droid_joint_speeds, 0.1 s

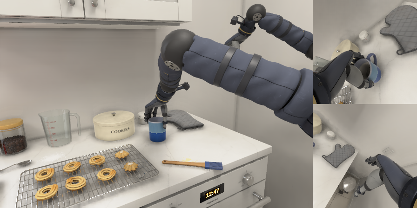R joints 108 21 -70 80 -110 99 -126, 606 -77 1239, 0 0 -100, 100 0 0, 96, tips 15 -12 123, 21 106 124, 4 106 125, -13 107 122, -28 104 102. L joints -60 144 40 84 86 -38 57, 676 280 987, 0 1 -100, -100 -9 0, 74, tips 15 -3 124, 21 -91 125, 3 -93 125, -13 -89 122, -28 -88 109. Torso joints 681. Camera -101 701 1310, 85 -45 -26, -48 -88 -4

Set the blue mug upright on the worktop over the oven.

[0.00, 0.00, 0.00, 0.00, 0.00, 0.00, 0.00, 0.00, 0.000, 0.000, 0.000, 0.000, 0.000, 0.000, 0.000, 0.000, 0.000, 0.000, 0.000, 0.000, 0.000, 0.000, 0.000, 0.13, -0.02, 0.06, -0.02, 0.19, -0.14, -0.20, 0.17, 0.001, 0.010, 0.000, 0.000, -0.018, 0.000, 0.000, -0.018, 0.000, 0.000, -0.016, 0.000, -0.001, -0.026, 0.000, 0.000]
